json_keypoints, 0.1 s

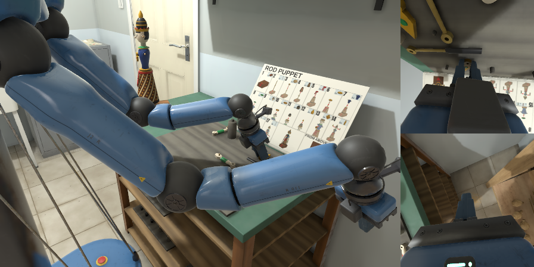R 703 -454 81, 47 6 -88, 11 -99 0, 0. L 692 -51 26, 46 4 -88, -10 100 0, 16. Base. Camera 219 -742 520, 30 84 -45, 94 -33 0
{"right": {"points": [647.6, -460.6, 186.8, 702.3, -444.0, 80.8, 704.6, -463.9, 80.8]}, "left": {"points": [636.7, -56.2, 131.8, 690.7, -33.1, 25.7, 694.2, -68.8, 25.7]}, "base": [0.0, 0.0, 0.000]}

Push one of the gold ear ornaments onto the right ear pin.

{"left": {"points": [636.8, -56.2, 138.1, 691.6, -41.0, 32.0, 693.5, -61.0, 32.0]}, "base": [0.0, -0.1, -0.001]}
